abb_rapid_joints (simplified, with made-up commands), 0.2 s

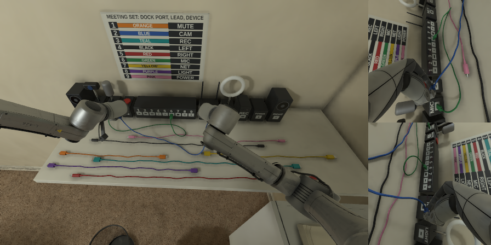R joints 31 26 -45 114 0 -79 -1, 653 -126 99, 48 -44 -76, 67 74 -1, 2, tips 16 38 134, 17 64 135, 7 49 67, -11 46 60. L joints 83 69 -123 111 -9 -37 69, 672 300 99, 50 41 -76, -63 77 0, 2, tips 17 -38 133, 17 -64 135, 7 -49 68, -11 -47 60. Torso joints 884. Base. Head 0 47. Camera 136 1 632, 68 0 -73, 0 -100 0
T_ROB_R: MoveAbsJ [30.7,26.4,-45.3,113.8,0.5,-79.1,-1.4], v10, fine, tool0;
T_ROB_R: g_MoveTo 2.0;
T_ROB_R: Set_thumb [16.5,38.1,134.3];
T_ROB_R: Set_index [17.0,63.9,135.5];
T_ROB_R: Set_middle [7.2,48.7,67.2];
T_ROB_R: Set_ring [-11.0,46.4,59.7];
T_ROB_L: MoveAbsJ [82.8,68.7,-122.6,110.8,-8.7,-37.5,69.3], v10, fine, tool0;
T_ROB_L: g_MoveTo 2.0;
T_ROB_L: Set_thumb [16.7,-38.4,133.0];
T_ROB_L: Set_index [17.0,-64.1,134.6];
T_ROB_L: Set_middle [7.3,-49.0,67.7];
T_ROB_L: Set_ring [-10.8,-46.6,60.3];
Set_torso [883.9];
Set_base [0.0,0.0,0.0];
Set_head [-0.1,46.9];

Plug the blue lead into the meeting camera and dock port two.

T_ROB_R: MoveAbsJ [33.5,23.2,-48.0,110.9,2.4,-76.1,-3.6], v300, fine, tool0;
T_ROB_R: g_MoveTo 0.0;
T_ROB_R: Set_thumb [20.5,68.6,120.8];
T_ROB_R: Set_index [22.8,34.5,121.3];
T_ROB_R: Set_middle [7.2,48.3,67.6];
T_ROB_R: Set_ring [-11.0,46.3,59.7];
T_ROB_L: MoveAbsJ [77.5,73.5,-117.0,104.7,-18.7,-23.3,69.3], v150, fine, tool0;
T_ROB_L: g_MoveTo 0.0;
T_ROB_L: Set_thumb [18.7,-64.4,122.0];
T_ROB_L: Set_index [22.0,-37.8,122.3];
T_ROB_L: Set_middle [7.2,-48.7,67.4];
T_ROB_L: Set_ring [-10.8,-46.6,60.4];
Set_base [0.2,0.0,0.0];
